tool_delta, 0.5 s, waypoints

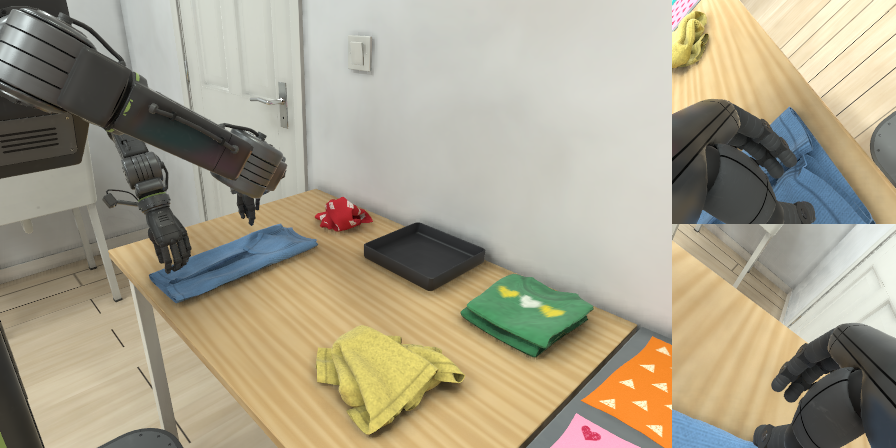R -229 494 1117, -6 100 6, -52 -8 85, 27, tips 12 20 105, 17 59 105, 3 60 105, -11 60 103, -24 62 92. L -366 500 890, -8 99 9, -66 -12 74, 28, tips 12 -19 105, 18 -60 105, 3 -60 105, -11 -60 102, -23 -62 92. Base. Camera 1311, 0 42 91, 100 1 0

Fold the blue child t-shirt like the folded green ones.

R465398472508497542501t500500500i500500500m500500500r500500500l500500500 L430583483513502472499t500500500i500500500m500501500l500500500 B500500500
